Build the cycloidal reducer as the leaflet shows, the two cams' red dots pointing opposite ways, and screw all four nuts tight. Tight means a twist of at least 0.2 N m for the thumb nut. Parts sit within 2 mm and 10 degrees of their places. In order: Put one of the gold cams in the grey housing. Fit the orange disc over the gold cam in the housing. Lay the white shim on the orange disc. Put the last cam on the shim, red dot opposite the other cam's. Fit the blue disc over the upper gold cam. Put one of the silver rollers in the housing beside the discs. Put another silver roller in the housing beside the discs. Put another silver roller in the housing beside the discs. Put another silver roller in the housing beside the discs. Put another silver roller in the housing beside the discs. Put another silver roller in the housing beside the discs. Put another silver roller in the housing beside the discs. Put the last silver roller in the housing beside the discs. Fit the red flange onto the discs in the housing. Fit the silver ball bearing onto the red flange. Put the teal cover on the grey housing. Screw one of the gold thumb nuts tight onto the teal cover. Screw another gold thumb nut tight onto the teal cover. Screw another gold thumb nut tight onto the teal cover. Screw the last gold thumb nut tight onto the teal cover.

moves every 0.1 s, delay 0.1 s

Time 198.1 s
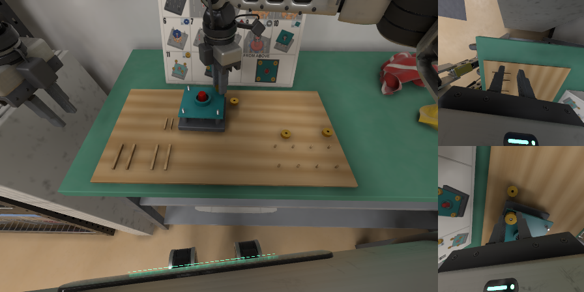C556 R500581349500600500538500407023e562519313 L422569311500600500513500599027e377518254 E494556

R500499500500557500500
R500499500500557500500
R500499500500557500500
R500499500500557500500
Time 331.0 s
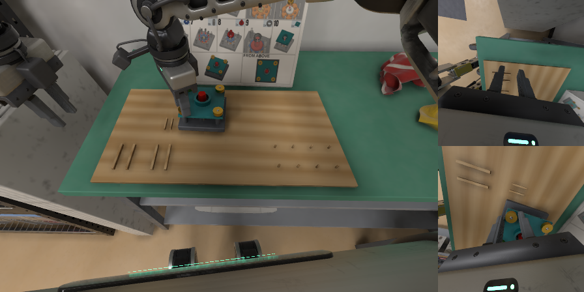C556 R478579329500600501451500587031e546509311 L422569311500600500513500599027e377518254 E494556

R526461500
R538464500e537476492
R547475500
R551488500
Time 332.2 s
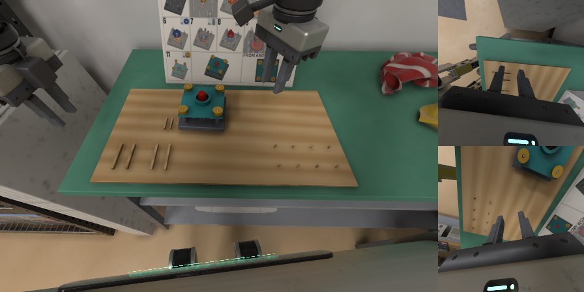C556 R528563330499600501452499588031e592501298 L421569312500600500514500599027e376519256 E494556

hold
R500500500
hold
R499500500500500500504
R494501500500496500500
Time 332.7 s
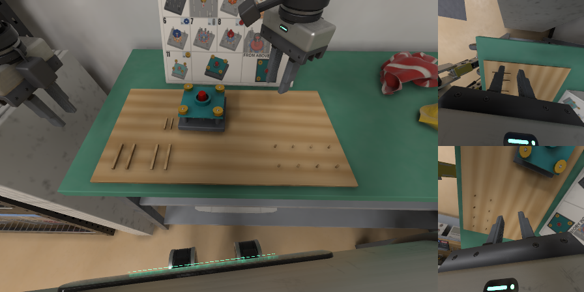C556 R530563329500600501451500587031e595501297 L422569311500600500513500599027e377518254 E494556

R487503500500489500500
R476507500500479500500
R465509500500470500500
R458511501500463500500e464503519
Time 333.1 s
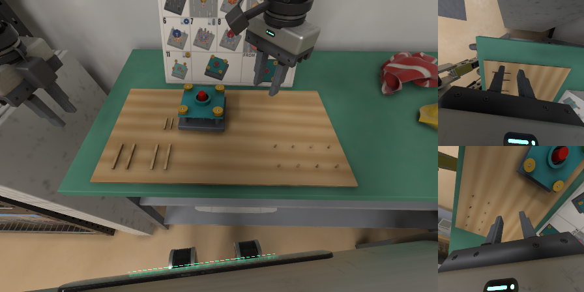C556 R525564329500600500437500578035e590501300 L422569311500600500513500599027e377518255 E494556

R454512500500460500500
R453512500500459500500
R453512500500459500500
R453513500500459501500
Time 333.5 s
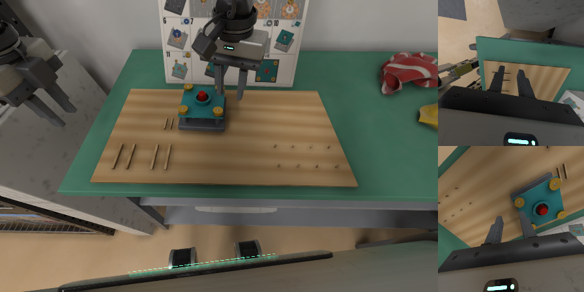C556 R503570329501600500403501524035e574504308 L422569311500600500513500599027e377518255 E494556

R454512500500459501500
R457511501500461500500
R461510501501466500500
R471508500501475501500
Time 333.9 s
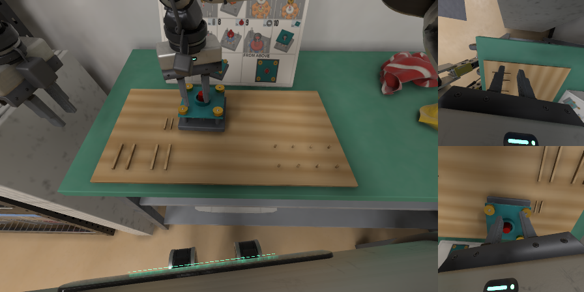C556 R484575329501600499406501467035e555510312 L422569311500600500513500599027e377518254 E494556

R482505500500484501500
R492502500500492501500
hold
hold
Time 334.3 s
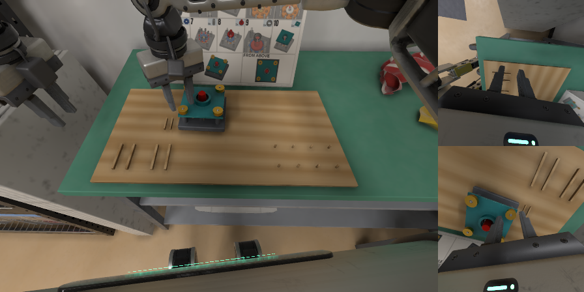C556 R477576329500600500415500448035e547513312 L422569311500600500513500599027e377518254 E494556

hold
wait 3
R500504501
R500508501
R500510501
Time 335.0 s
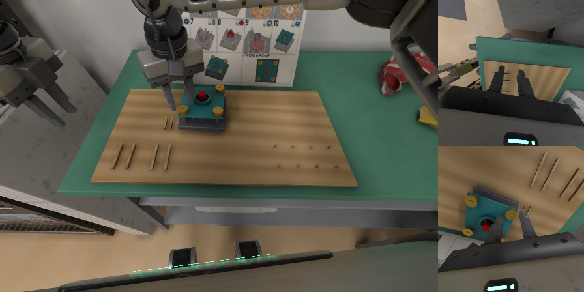C556 R477577329500600500414500448035e547513312 L422569311500600500513500599027e377518254 E494556

R500508500
R500507500
R500506500
hold
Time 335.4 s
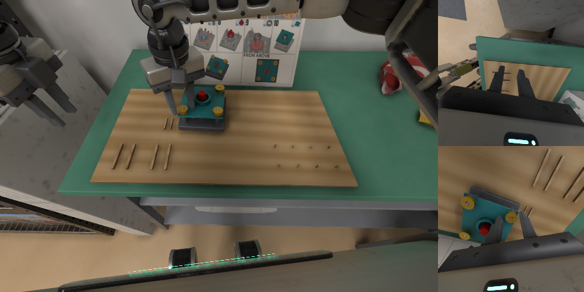C556 R478580329500600500414500448035e547515312 L422569311500600500513500599027e377518254 E494556

R500501500
R500500500500500500465
hold
R500500500
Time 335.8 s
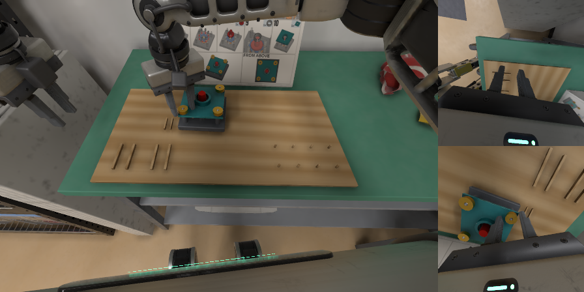C556 R477581329499600500414499448024e547515312 L422569311500600500513500599027e377518254 E494556

hold
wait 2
R500500500500520499500
R500500500500536499500
R500500500500529500500
